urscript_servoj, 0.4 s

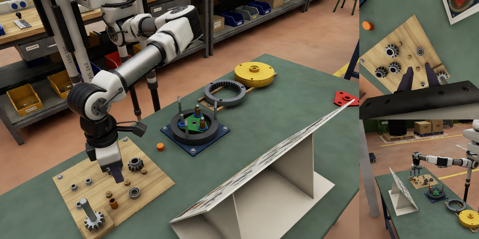R joints -8 104 98 88 76 84 31, 696 -328 101, 0 1 -100, 94 -35 0, 31. Torso joints 650. Base. Camera 1132 -438 591, -62 46 -63, 64 76 -8
servoj([-0.1378, 1.8166, 1.7034, 1.5444, 1.3255, 1.4630, 0.5491])
rq_move(183)
set_torso([0.650])
set_base([0.000, 0.000, 0.0000])

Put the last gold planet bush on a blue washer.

servoj([-0.0089, 1.7708, 1.7534, 1.4017, 1.3527, 1.4395, 0.4443])
set_base([0.000, 0.000, -0.0002])
